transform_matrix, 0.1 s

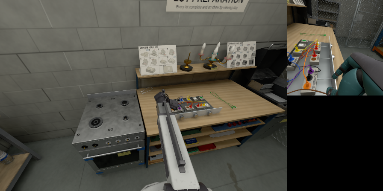R 638 -266 175, 40 -25 -88, -47 -88 4, 8, tips 15 29 122, 15 66 123, 6 37 87, -9 31 79, -18 32 70. Base. Camera 38 151 825, 77 -18 -61, -23 -97 0
matrix: 0.789 -0.467 0.400 0.638 -0.395 -0.884 -0.252 -0.266 0.471 0.041 -0.881 0.175; gripper: 0.008; thumb: 0.015 0.029 0.122; index: 0.015 0.066 0.123; middle: 0.006 0.037 0.087; ring: -0.009 0.031 0.079; little: -0.018 0.032 0.070
base: 0.000 0.000 0.000

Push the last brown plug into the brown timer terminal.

matrix: 0.865 -0.423 0.270 0.574 -0.365 -0.899 -0.240 -0.265 0.344 0.109 -0.933 0.151; middle: 0.006 0.036 0.086; ring: -0.009 0.031 0.078; little: -0.018 0.033 0.071
